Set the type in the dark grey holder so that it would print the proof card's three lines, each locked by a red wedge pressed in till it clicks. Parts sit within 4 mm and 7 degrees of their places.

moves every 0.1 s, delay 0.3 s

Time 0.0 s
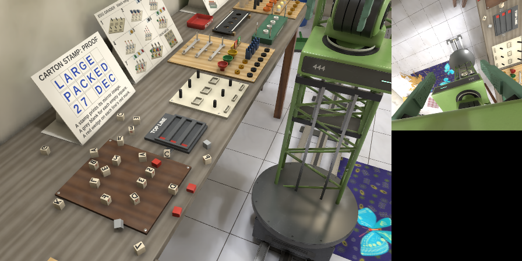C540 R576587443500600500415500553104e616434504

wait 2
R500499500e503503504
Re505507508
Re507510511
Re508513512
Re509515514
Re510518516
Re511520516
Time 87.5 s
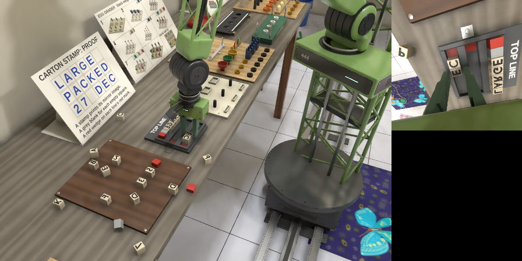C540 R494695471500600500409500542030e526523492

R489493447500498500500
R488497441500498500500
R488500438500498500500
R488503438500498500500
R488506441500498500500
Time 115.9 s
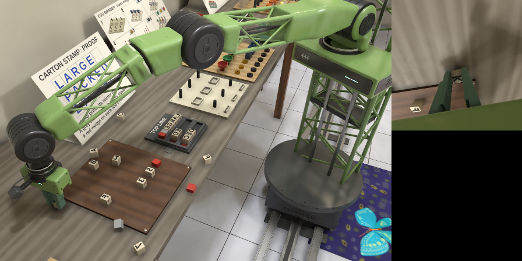C540 R406699403500600500407500537021e498608467

R500481500
R500487500
R500494500
hold
hold
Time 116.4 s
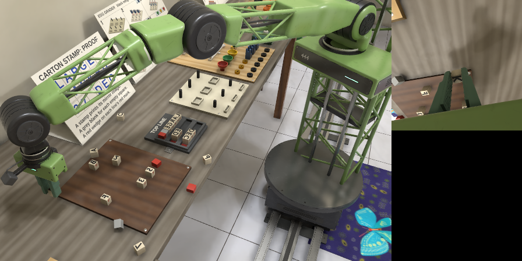C540 R406687403500600500407500537021e499601467

hold
B496498500
B485493500
B472486500
B464481500
B466482500
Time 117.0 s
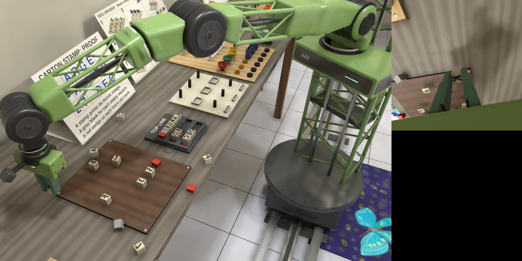C540 R406686404500600500407500537021e500600470

B478489500
hold
hold
R500501499
hold
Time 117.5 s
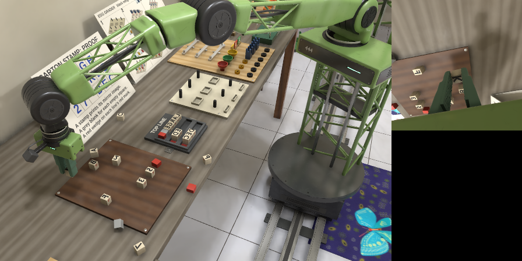C540 R414685419500600500407500537021e507600484

hold
hold
hold
R505500504500506500500
R512499510500514500500
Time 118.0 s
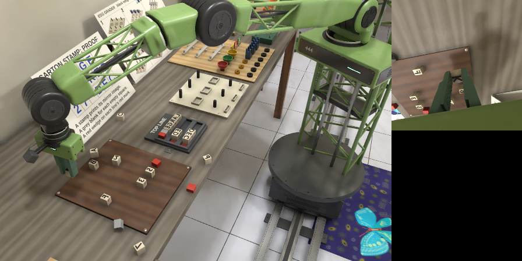C540 R413685418500600500407500537021e506600483

R520496517500524500500
R526495521500532500500
R530495525500537500500
R532494527500539499500
R533494528500541499500
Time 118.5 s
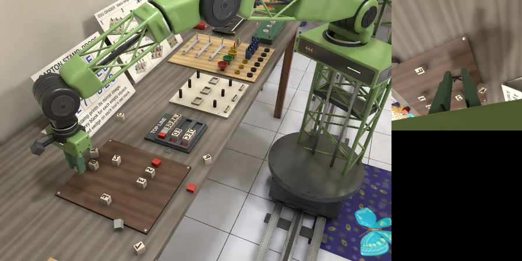C540 R419685423500600500420500559021e509587485

R533496528501541499500
R534496528501541499500
R533498528500542499500
R533498528500542500500
R533499528501541499500
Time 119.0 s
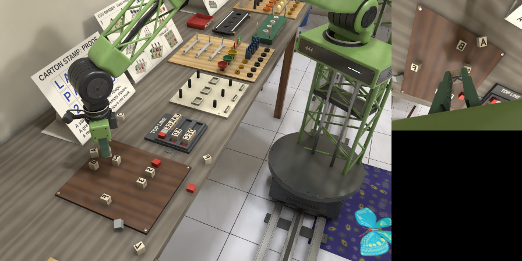C540 R436683438499600500480500598021e516560492

R534500527501541499500
R533500527500541499500
R534500527500541500500
R533500528500541500500
R533501527501542499500
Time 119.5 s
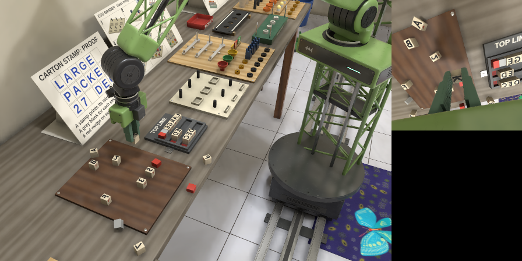C540 R454683453500600500554500584021e524542499

R533503528501542499500
R533506527500541500500
R534508527500541500500
R533511528500541499500
R530514525500537499500
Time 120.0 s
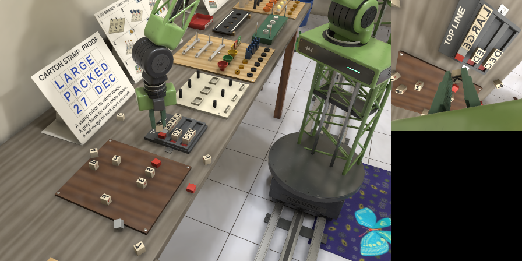C540 R473684469499600500599501516021e531527506

R522512519501528499500
R514508511501517500500
R506504505500507500500
R501501501500502500500
hold
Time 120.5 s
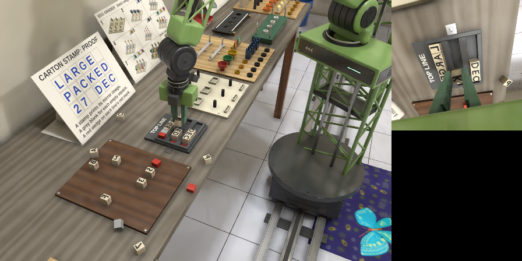C540 R487690480500600500591500459021e532524509

hold
hold
R500502500
R500505500
R500509499
R499512499
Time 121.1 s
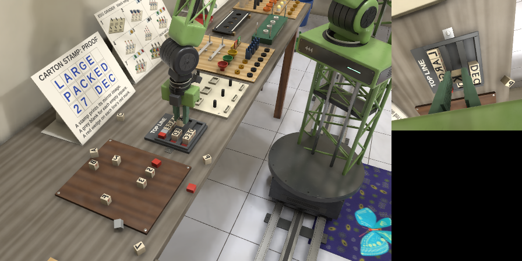C540 R487690481500600500591500458021e532524509

R499513499
R499513499
R500509499
R500506499
hold
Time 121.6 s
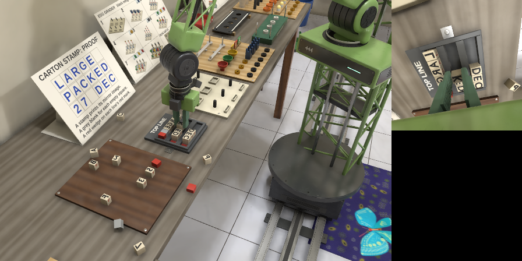C540 R487695480500600500591500458021e530528507

hold
hold
R500500500500500500510
R500500500500500500509
hold
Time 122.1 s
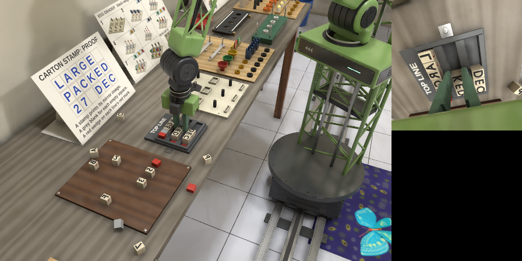C540 R487698480500600500591500458021e528530506

hold
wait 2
R500494500
R499488501
R495479502500499500500
R488476504500498500500
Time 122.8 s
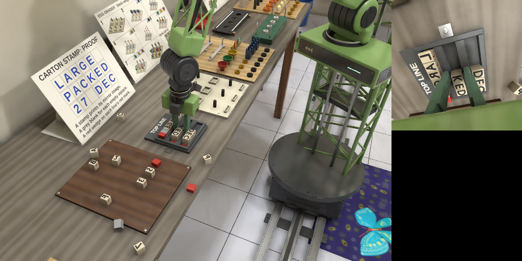C540 R487698480500600500591500458030e529529506

R473479510500495500500
R458487515500492500500
R446493519500491500500
R442496521500490500500
R439500522500489500500
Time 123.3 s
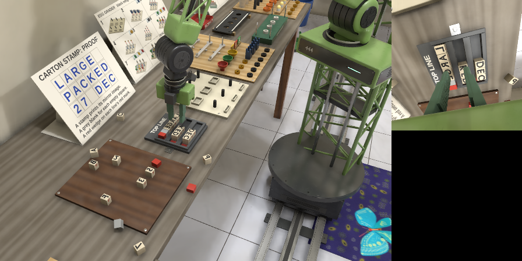C540 R479687483500600500593500463030e528525514

R439504522500489500500
R442509521500490500500
R448513519500491501500
R461514514500493501500
R476511508500495501500
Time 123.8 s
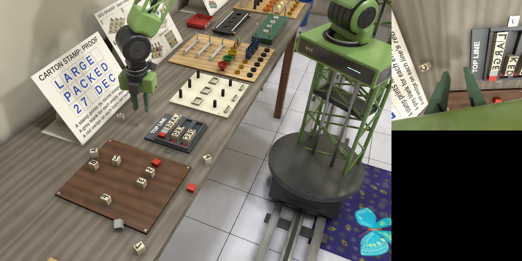C540 R447687494501600500598499481030e513537524

R489506504
hold
hold
hold
hold
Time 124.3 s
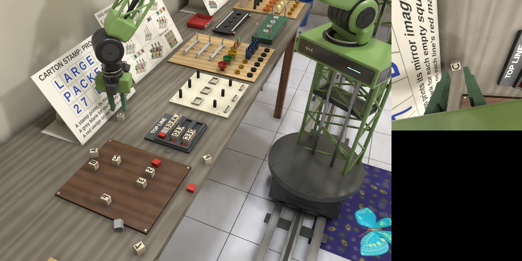C540 R432692499500600500600500490030e507545527

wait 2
R500504499500501500500
R500509499500502500500
R500515500
R500518500500501500500
R500517500
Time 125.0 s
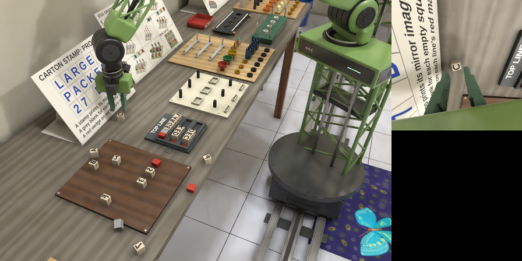C540 R432693499500600500599500489030e506546527

R500512500
R500505500
hold
R500500500500501500481
hold
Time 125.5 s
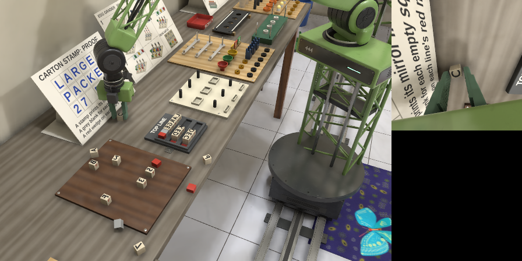C540 R432701499500600500599500488030e504551526

hold
hold
hold
hold
R500495500
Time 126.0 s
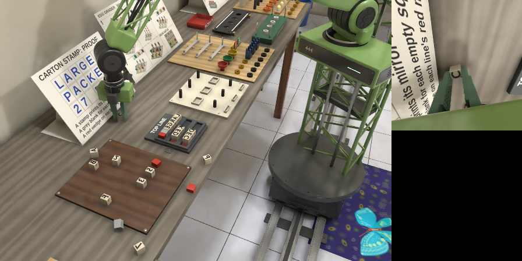C540 R432701499500600500599500487021e504551526

R500488500500499500500
R502477499500496500500
R506471498500492500500
R514471496500481500500
R521475495500470500500
R527482493500462499500
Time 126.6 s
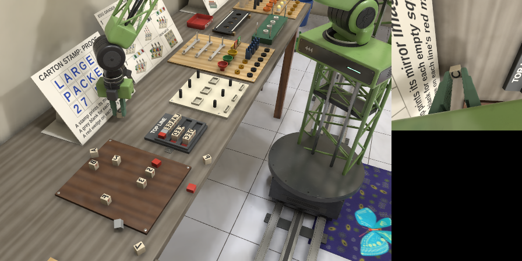C540 R433696499500600500599500489021e506547526

R529488493500457499500
R530493492500456500500
R531496492500456500500
R531498491500456499500
R530499492500455499500
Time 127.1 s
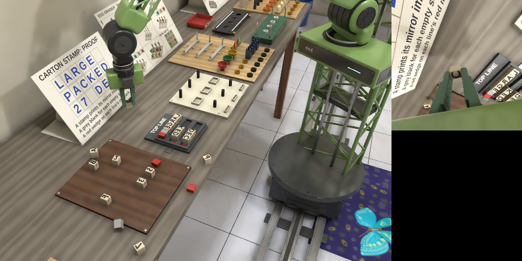C540 R444684496500600500590500544021e515534525

R531500492500455499500
R531500492500456500500
R530500492500456500500
R531501492500456500500
R531502492500456499500
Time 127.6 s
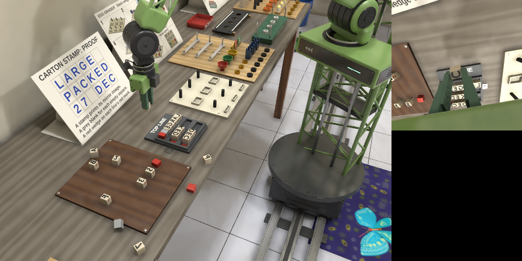C540 R462683491500600500520500598021e524526520

R530504492500456499500
R530508492500456500500
R530512492500457500500
R526513493500462500500
R519511495500473499500
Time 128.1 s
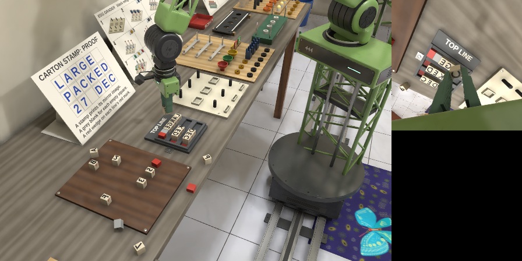C540 R478684487500600500442500582021e531522515

R511508498500484499500
R504504499500493500500
R501501499
hold
hold
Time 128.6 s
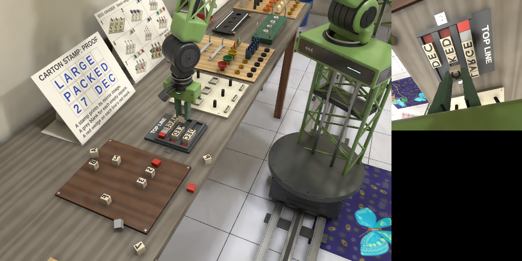C540 R489690485500600500410500544021e532523511

hold
R500502500
R500505500
R500509499
R500512499
R500513499
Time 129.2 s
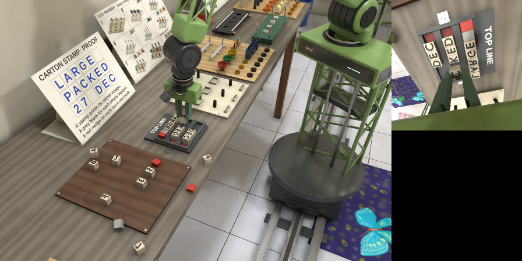C540 R489690485500600500409500542021e532523511

R499513499
R499509499
R500506500
R500502500
hold
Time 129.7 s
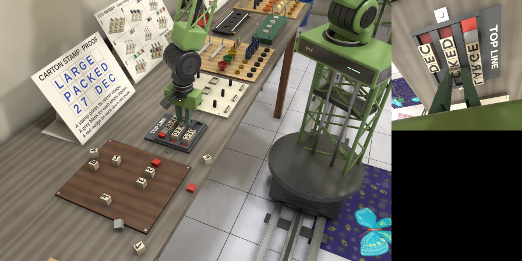C540 R489697484500600500409500543021e529528508

R500500500
hold
R500500500500500500510
R500500500500500500509
hold
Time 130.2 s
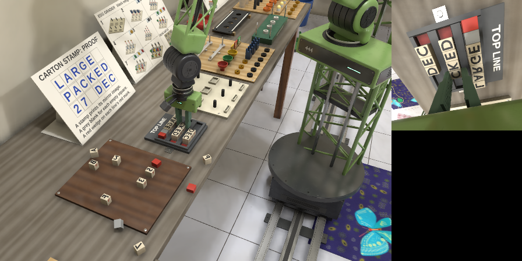C540 R489698484500600500409500543021e528529508

hold
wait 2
R500494500
R500488500
R497480499500503500500
R492476496500508500500
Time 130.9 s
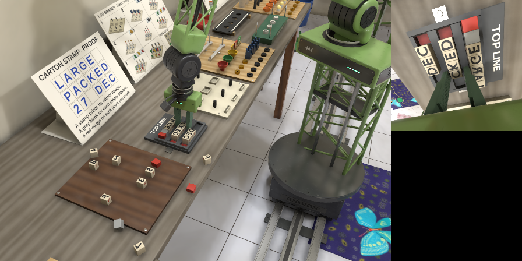C540 R489697484500600500409500543030e529528508

R481479492500518500500
R471486487500529500500
R463493484500537500500
R460495482500541500500
R459497482500542500500
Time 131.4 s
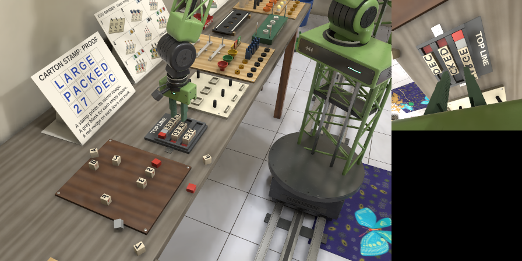C540 R481687481500600500423500564030e531524511

R458499482500542500500
R458499482500541501500
R459500482500541501500
R459501482500542501500
R459501482499542500500
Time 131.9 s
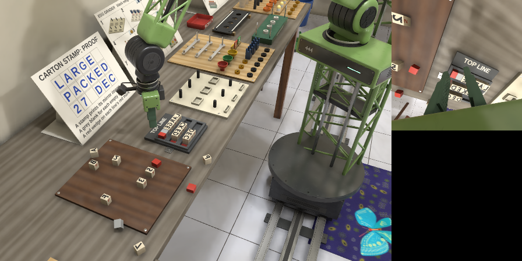C540 R460685471500600501489499599030e524534508

R459501482499542500500
R459504482500542501500
R459506481500542501500
R459508481500541501500
R460509483500539500500
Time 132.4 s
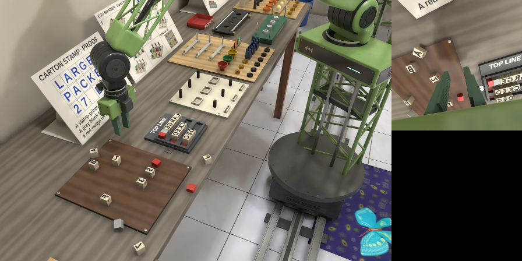C540 R440685462501600500556499583030e517545506

R469509486500531500500
R480507491500521501500
R491503496500510501500
hold
hold
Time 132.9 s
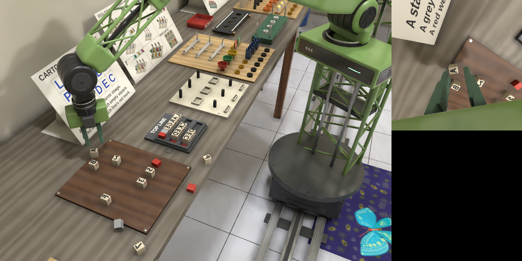C540 R421689454501600500595499531030e507565502

hold
hold
hold
hold
R500504500
R500509500
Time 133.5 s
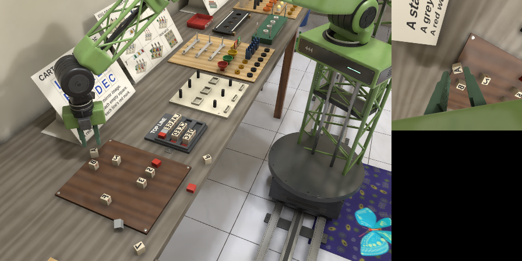C540 R420690453500600500597500526030e506568501

R500515500500499500500
R500518500
R500516500
R500511500
R500506500
hold
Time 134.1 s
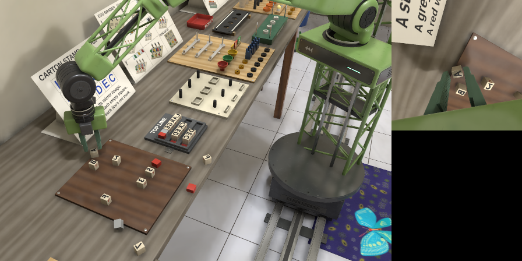C540 R420696453500600500596499527030e505572501

hold
R501499500500500500481
hold
R500500500
hold
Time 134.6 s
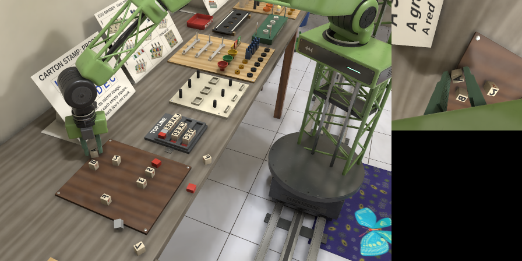C540 R420699453500600500596500527030e504573500

hold
hold
R500494500
R501488500
R504478502500501500500
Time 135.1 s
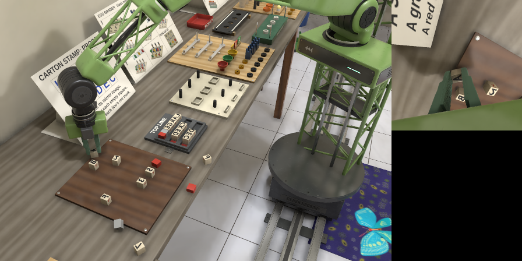C540 R420699453500600500596500527021e504573500

R509473504500502500500
R522471511500506500500
R535476517500510500500
R546483522500513500500
R552489525500515500500
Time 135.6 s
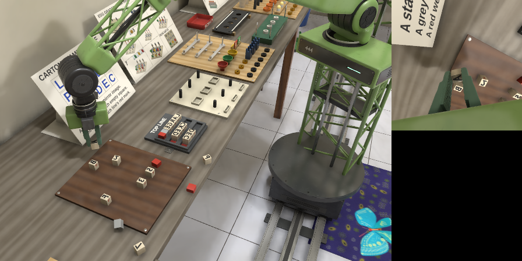C540 R423689454500600500597500524021e507566502

R556494527500516499500
R557497528500516499500
R556500528501516499500
R556501527501516499500
R556502527500516499500
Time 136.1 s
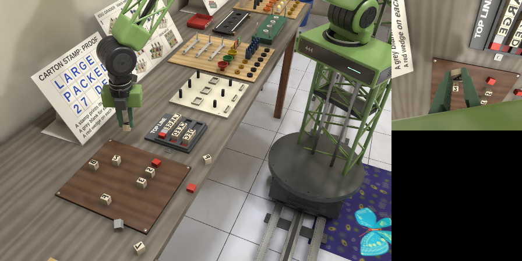C540 R451682469499600499600501496021e522536509

R556505527500516499500
R552511526501515499500
R547516523501513499500
R535516517500509499500
R522512511500506500500
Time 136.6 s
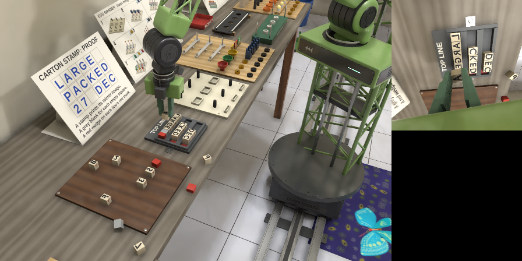C540 R478684482499600499595500470021e530524513

R510507505
hold
hold
hold
hold
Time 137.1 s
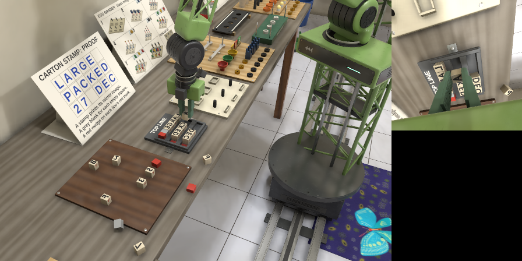C540 R491690489500600500591500458021e532521513

hold
R500502500
R500505500
R499509500
R499512499
R499513499
R500512499500501500500
R500509499
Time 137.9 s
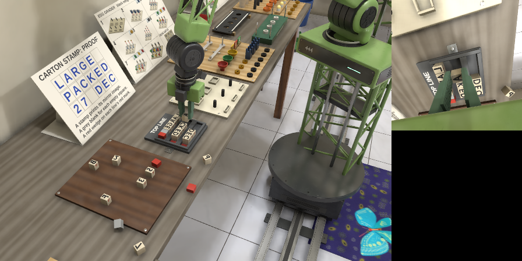C540 R491692489500600500591500458021e531523512

R500506499500500500500
hold
hold
R500500500
hold
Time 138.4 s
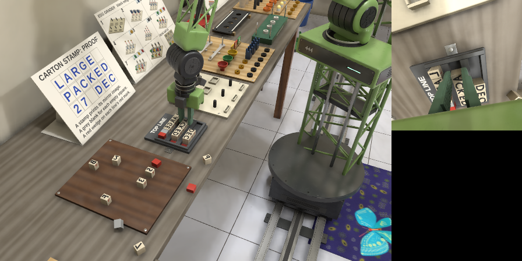C540 R491698488500600500591500458021e528527510

R500500500500500500510
R500500500500500500509
hold
hold
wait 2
R500494500
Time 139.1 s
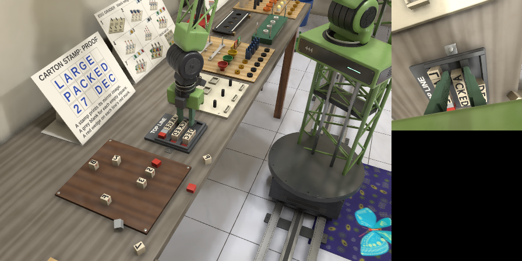C540 R491698488500600500591500458030e528528510

R500487499
R502479495500497500500
R505477487500492500500
R512481472500482500500
R518489456500473500500
R522496445500467500500
R523499440500464500500
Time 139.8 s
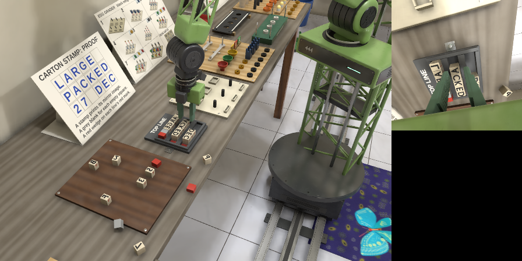C540 R492689484500600500594500465030e535521509

R524505442500465500500
R521511447500468500500
R516512461500476499500
R510510475499484499500
R504506489499493500500
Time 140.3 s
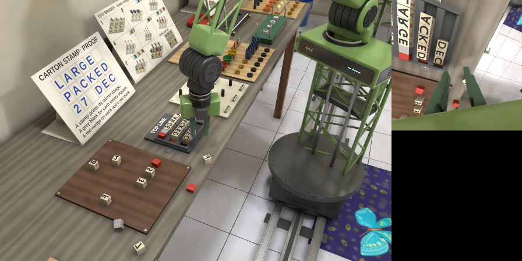C540 R503688458500600500598500520030e545523493

R501502496
R501499499500500500500
R500500500
hold
hold
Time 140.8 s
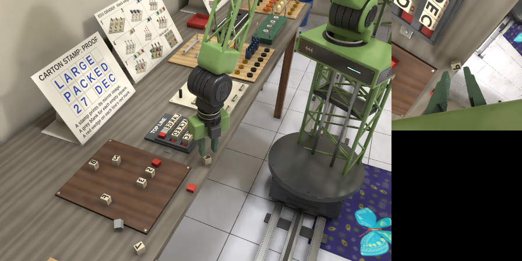C540 R508692446500600500590500544030e548527485

hold
R500504500
R500509500
R500515500
R500518500
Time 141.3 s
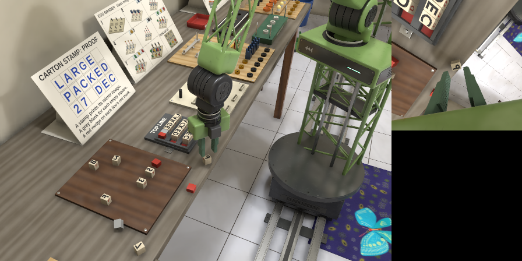C540 R508692446500600500590500545030e548528485

R500517500
R500512500
R500505500
hold
hold
